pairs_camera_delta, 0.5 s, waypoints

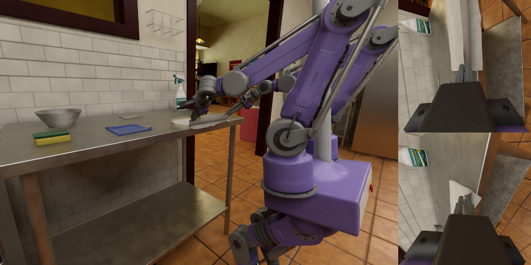R 174 -114 1071, -65 47 59, 42 88 -23, 6. L -27 -69 880, -25 37 90, 43 87 -24, 2. Camera 1102, 2 -97 -25

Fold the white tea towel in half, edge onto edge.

R: position x=-46 y=-69 z=+32 rotation rx=-7.5 ry=+1.6 rz=-7.1 grip=-1 | L: position x=-45 y=-71 z=+30 rotation rx=-7.1 ry=+1.8 rz=-7.2 grip=-2
